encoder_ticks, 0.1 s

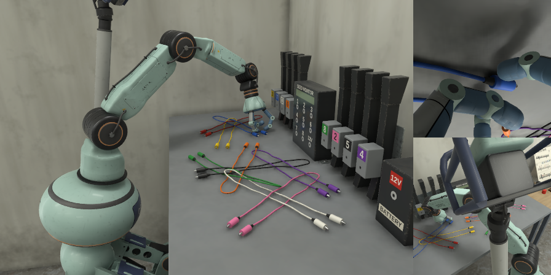R joints -28 34 75 -29 65 108, 543 192 2, 14 -32 -94, 37 -86 35, 35, tips 0 28 103, 21 12 132, -21 12 132. Torso joints 140. Base. Camera 197 -1059 447, 9 94 -33, 99 -12 -6
1729,2437,2903,1719,2785,3274,35,0,28,103,21,12,132,-21,12,132,140,0,0,2048

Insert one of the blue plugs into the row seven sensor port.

1730,2437,2903,1720,2786,3274,16,0,29,103,8,4,133,-8,4,133,140,0,0,2048
